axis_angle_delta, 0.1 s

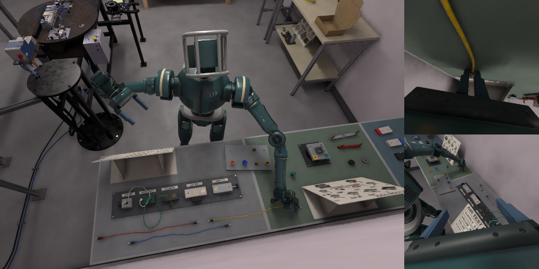R 330 -262 1361, 35 74 -57, 93 -19 32, 110. L 550 629 876, 11 70 -70, -99 15 -1, 12. Base. Camera 806 56 2099, -48 -3 -88, -11 99 3

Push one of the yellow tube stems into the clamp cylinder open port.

right position: 0.1 0.1 0.0
left position: 0.1 0.0 0.2; rotation: -0.68 -0.54 -0.50 0.3; gripper: 0.0
